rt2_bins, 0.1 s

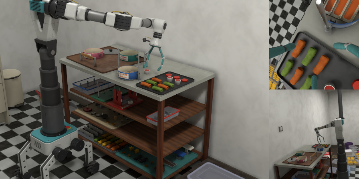R 429 -564 110, -31 3 -95, 95 -4 -32, 107, tips 0 -59 199, 52 30 199, -52 30 199. Base. Camera -1514 -2126 995, 69 61 -39, 66 -75 0

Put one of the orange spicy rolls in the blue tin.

0 128 123 123 128 131 128 118 128 131 128 126 127 128 130 127 128 128 128 128
